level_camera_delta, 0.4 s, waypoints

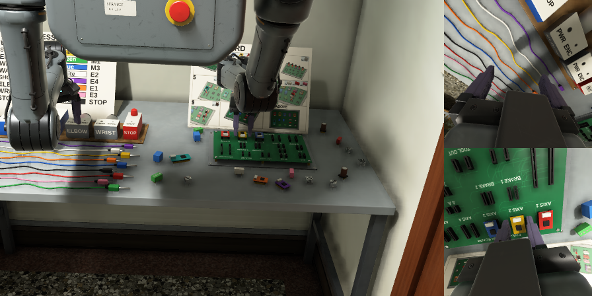R 103 655 1352, 0 100 -9, -100 0 -1, 35. L -442 594 1221, 0 100 0, 76 0 65, 94. Base. Camera 696, 3 47 88, 100 -5 0

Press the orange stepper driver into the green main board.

R502482492 L500500500
